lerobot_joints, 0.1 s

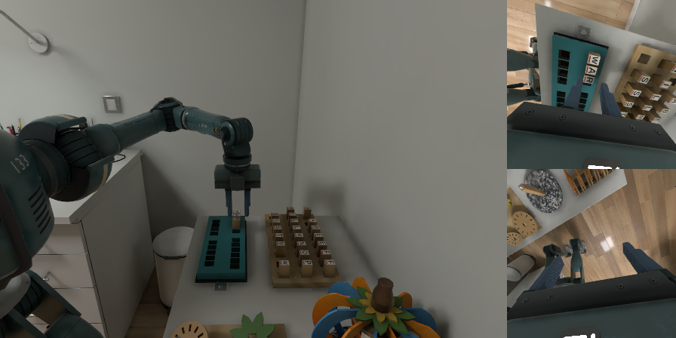R joints 163 57 -135 95 -55 108 -152, 373 -361 290, 0 0 -100, 0 -100 0, 110. L joints 122 78 -118 115 -82 89 -39, 383 367 58, 2 -2 -100, 96 26 1, 32. Torso joints 265. Base. Camera 564 -266 432, -20 91 -36, 97 22 1
{"right_j1.pos": 162.8, "right_j2.pos": 56.7, "right_j3.pos": -135.3, "right_j4.pos": 94.6, "right_j5.pos": -54.6, "right_j6.pos": 108.0, "right_j7.pos": -151.6, "right_grip.pos": 100, "left_j1.pos": 122.5, "left_j2.pos": 77.8, "left_j3.pos": -118.3, "left_j4.pos": 115.1, "left_j5.pos": -82.4, "left_j6.pos": 89.2, "left_j7.pos": -39.1, "left_grip.pos": 29, "t1.pos": 264.5, "forward.pos": 0.0, "left.pos": 0.0, "turn_left.pos": 0.0}

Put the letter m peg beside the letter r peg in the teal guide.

{"right_j1.pos": 162.8, "right_j2.pos": 56.8, "right_j3.pos": -135.3, "right_j4.pos": 94.7, "right_j5.pos": -54.6, "right_j6.pos": 107.9, "right_j7.pos": -151.6, "right_grip.pos": 100, "left_j1.pos": 122.6, "left_j2.pos": 71.6, "left_j3.pos": -119.4, "left_j4.pos": 108.8, "left_j5.pos": -79.9, "left_j6.pos": 87.3, "left_j7.pos": -40.2, "left_grip.pos": 29, "t1.pos": 265.4, "forward.pos": 0.0, "left.pos": 0.0, "turn_left.pos": 0.0}
